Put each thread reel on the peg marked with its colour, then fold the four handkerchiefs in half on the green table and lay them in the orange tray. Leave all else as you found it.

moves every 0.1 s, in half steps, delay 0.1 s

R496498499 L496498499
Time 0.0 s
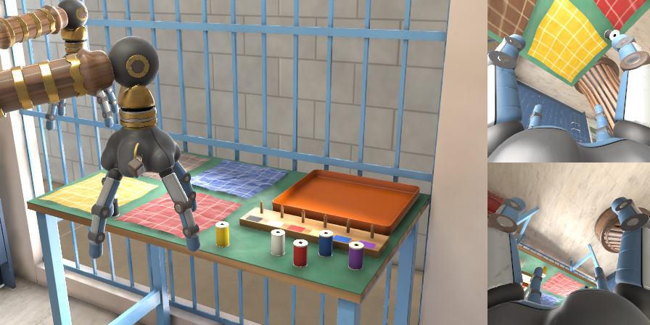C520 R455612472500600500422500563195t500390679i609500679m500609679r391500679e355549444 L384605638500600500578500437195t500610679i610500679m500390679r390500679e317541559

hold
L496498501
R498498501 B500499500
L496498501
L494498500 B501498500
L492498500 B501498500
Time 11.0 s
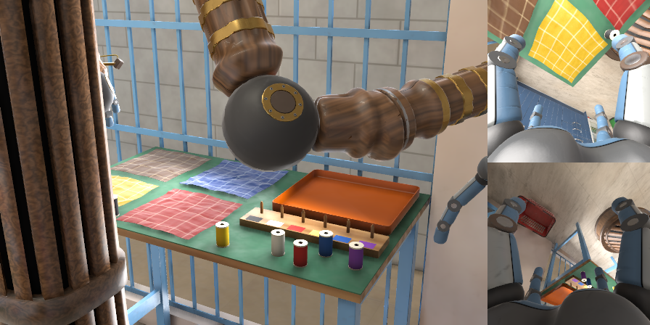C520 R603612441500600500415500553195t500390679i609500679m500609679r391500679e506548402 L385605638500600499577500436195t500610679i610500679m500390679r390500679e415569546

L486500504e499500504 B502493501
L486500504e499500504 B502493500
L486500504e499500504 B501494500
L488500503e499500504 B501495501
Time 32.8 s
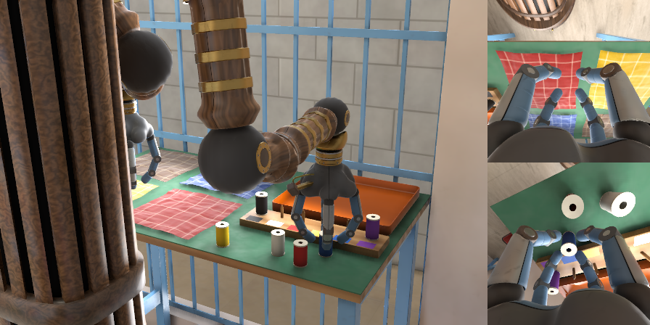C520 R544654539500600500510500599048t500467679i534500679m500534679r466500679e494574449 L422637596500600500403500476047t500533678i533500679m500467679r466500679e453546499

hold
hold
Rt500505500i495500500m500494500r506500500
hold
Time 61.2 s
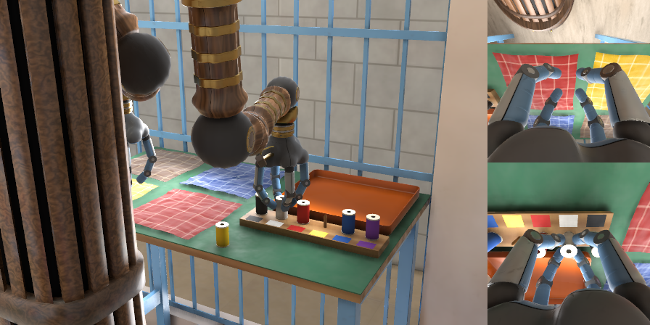C520 R522650580500600500476500597026t500477678i523500678m500522678r478499678e489576481 L420637596500600500403500476047t500533678i533500679m500467679r466500679e452546499

hold
Rt500508496i487499493m500488494r512501493
Rt500503499i496500498m500496498r504500498
Rt500499500i501500500m500501500r499500500
Rt500499500i501500500m500501500r499500500
Rt500498500i501500500m500502500r498500500
Rt500498500i502500500m500502500r498500500
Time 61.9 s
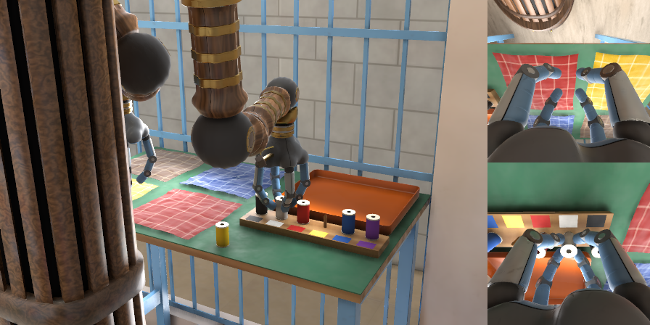C520 R522650580500600500476500597029t500475678i525500678m500524679r476499678e489576481 L420637596500600500403500476047t500533678i533500679m500467679r466500679e452546499

Rt500494500i506500500m500507500r493500500
Rt500493500i508500500m500509500r491500500
Rt500494500m500507500
Ri503500501r496501501
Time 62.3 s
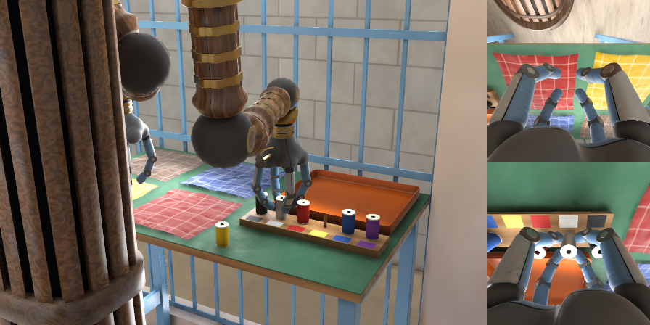C520 R522650580500600500476500597045t500468678i532500678m500532679r468499678e489576481 L420637596500600500403500476047t500533678i533500679m500467679r466500679e452546499

Ri501500501
hold
hold
R498492501
R498484499
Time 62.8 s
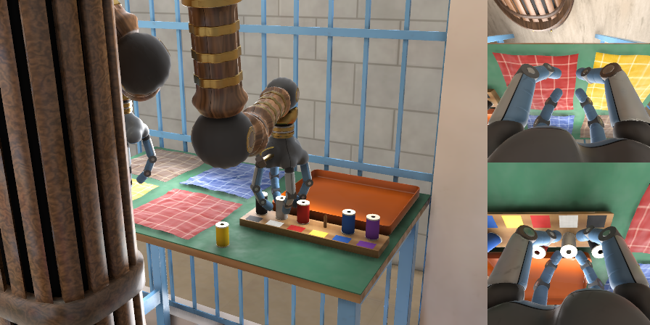C520 R522649580500600500476500597047t500467678i534500679m500533679r467500679e489576481 L420637596500600500403500476047t500533678i533500679m500467679r466500679e452546499

R499474498
R499468498
R498464501
R496464499
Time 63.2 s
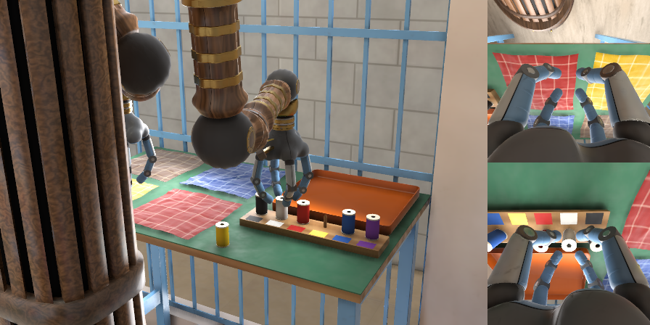C520 R522643580500600500476500597047t500467678i534500679m500533679r467500679e489576481 L420637596500600500403500476047t500533678i533500679m500467679r466500679e452546499

R490470494
R482478486
R471488479
R462496473
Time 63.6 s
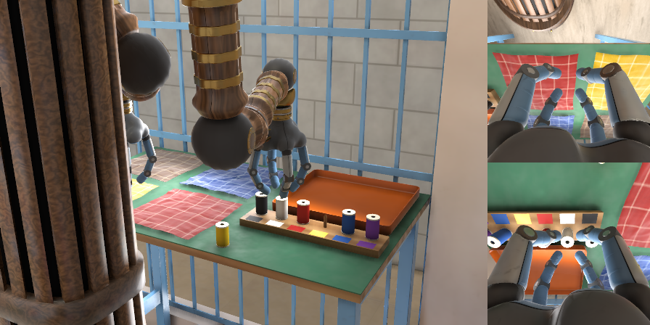C520 R518638577500600500476500597047t500467678i533500679m500533679r467500679e489576477 L420637596500600500403500476047t500533678i533500679m500467679r466500679e452546499

R452498468
R446500461
R443502459
R441502460e517498454
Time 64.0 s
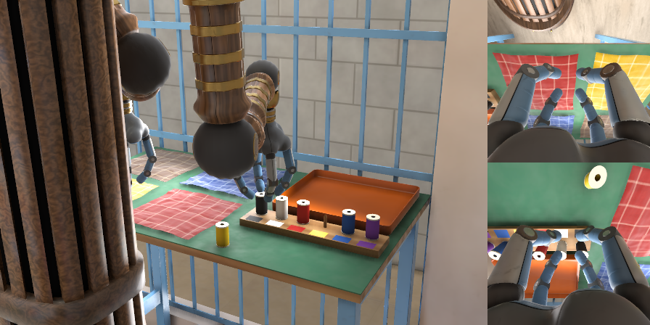C520 R507638569501600500476500597047t500467678i533500679m500533679r467500679e491577467 L420637596500600500403500476047t500533678i533500679m500467679r466500679e452546499

R444500461
R444500461
R443502459
R443502459
